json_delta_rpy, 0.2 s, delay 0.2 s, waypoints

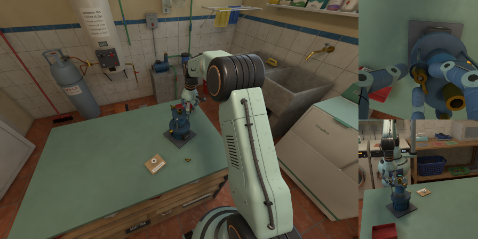R 592 -85 1047, -1 0 -100, 5 100 0, 32, tips 0 -23 146, 21 12 146, -21 12 146. Base. Camera 44 182 1573, 66 -25 -71, -35 -94 0

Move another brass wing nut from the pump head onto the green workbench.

{"arm": {"grip": 0.14, "thumb": {"thumb_x": 0.0, "thumb_y": 6.7, "thumb_z": 0.0}, "index": {"index_x": -6.4, "index_y": -3.3, "index_z": 0.1}, "middle": {"middle_x": 4.8, "middle_y": -3.1, "middle_z": 0.0}}, "base": {"forward": -0.4, "left": 0.1, "turn_left": 0.0}}
